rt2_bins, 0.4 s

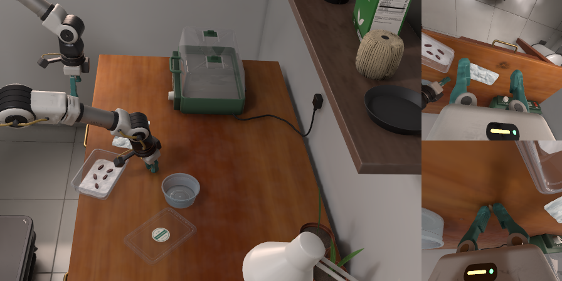R 665 -59 15, 23 20 -95, -67 75 -1, 6. L 432 114 174, 0 0 -100, 0 100 0, 72. Camera 642 -1236 1141, 12 75 -65, 99 -8 9

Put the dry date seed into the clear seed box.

0 104 117 151 94 125 154 243 128 128 128 128 128 128 0
